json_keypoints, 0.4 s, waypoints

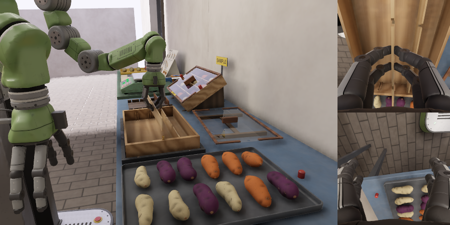R 275 -539 145, 0 0 -100, 0 100 0, 126, tips 18 -74 147, 18 74 147, -18 74 147, -18 -74 147. L 488 -9 123, -6 1 -100, 99 13 -6, 0, tips 19 5 146, 18 -8 146, -18 -7 146, -18 5 145. Base. Camera 489 -951 398, 6 95 -31, 100 -8 -4
{"right": {"points": [275.5, -538.7, 264.6, 275.2, -611.7, 144.6, 275.2, -465.6, 144.7], "thumb": [18.4, -73.9, 146.7], "index": [18.4, 73.7, 146.7], "middle": [-18.4, 73.7, 146.7], "ring": [-18.4, -73.7, 146.7]}, "left": {"points": [494.7, -10.1, 242.7, 497.7, -7.3, 122.3, 477.9, -9.8, 123.4], "thumb": [18.5, 4.5, 145.8], "index": [18.4, -7.9, 146.3], "middle": [-18.4, -7.2, 145.6], "ring": [-18.4, 5.3, 144.8]}, "base": [0.0, 0.0, 0.000]}

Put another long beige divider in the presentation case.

{"right": {"points": [275.4, -538.7, 264.9, 275.3, -611.6, 144.8, 275.3, -465.5, 144.9], "index": [18.4, 73.6, 146.7], "middle": [-18.4, 73.6, 146.7], "ring": [-18.4, -73.6, 146.7]}, "left": {"points": [496.2, -18.0, 235.3, 499.8, -16.2, 114.9, 480.0, -18.7, 115.9], "thumb": [18.5, -32.5, 115.8], "index": [18.4, 43.6, 96.8], "middle": [-18.4, 42.0, 98.4], "ring": [-18.4, -40.6, 102.8]}, "base": [-0.1, 0.1, 0.000]}
